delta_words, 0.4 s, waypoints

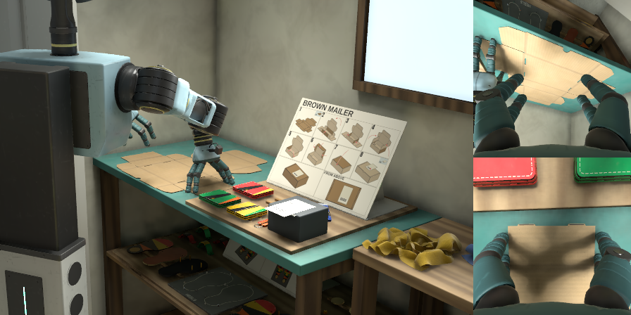R -71 699 2040, 18 95 -24, -79 0 -61, 112, tips 19 -71 128, 19 72 128, -19 76 126, -19 -77 126. L -311 564 2106, 37 88 31, -82 15 55, 84, tips 19 50 131, 19 -50 131, -19 -50 131, -19 50 131. Base. Camera 1561, 0 28 96, 100 -2 0

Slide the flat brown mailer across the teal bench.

R left 28 down 6 near 39 tipnear 1t500500500i500500501m500487506r500515507 L up 2 near 8 tipaway 5 cw 12 tipright 1 close 1t500499500i500500500m500499500r500501500 B500500500
